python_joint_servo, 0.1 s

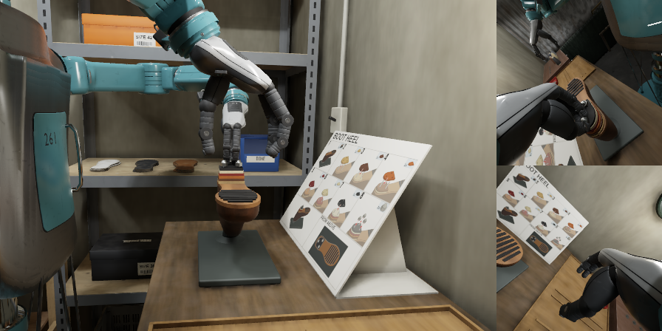R joints 109 63 -85 137 -110 90 -101, 415 -229 267, 0 0 -100, 100 -10 0, 69, tips 15 5 124, 21 89 126, 4 89 125. L joints 100 43 -94 92 122 -65 -53, 472 133 201, 0 0 -100, 10 100 0, 7, tips 15 -35 124, 24 -58 125, 6 -56 125. Torso joints 344. Base. Camera 308 -702 314, 24 96 -15, 97 -24 2
right.servo_j([1.896, 1.093, -1.487, 2.396, -1.928, 1.575, -1.758])
right.gripper.move(0.069)
right.move_thumb(0.015, 0.005, 0.124)
right.move_index(0.021, 0.089, 0.126)
right.move_middle(0.004, 0.089, 0.125)
left.servo_j([1.749, 0.753, -1.641, 1.614, 2.130, -1.133, -0.930])
left.gripper.move(0.007)
left.move_thumb(0.015, -0.035, 0.124)
left.move_index(0.024, -0.058, 0.125)
left.move_middle(0.006, -0.056, 0.125)
torso.move(0.344)
base.move(0.000, 0.000, 0.000)

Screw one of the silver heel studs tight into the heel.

right.servo_j([1.896, 1.093, -1.486, 2.397, -1.927, 1.574, -1.758])
right.move_thumb(0.016, 0.004, 0.124)
right.move_middle(0.004, 0.088, 0.125)
left.servo_j([1.689, 0.580, -1.563, 1.354, 2.216, -1.490, -1.421])
left.gripper.move(0.000)
left.move_thumb(0.013, -0.045, 0.121)
left.move_index(0.023, -0.053, 0.124)
left.move_middle(0.006, -0.052, 0.123)
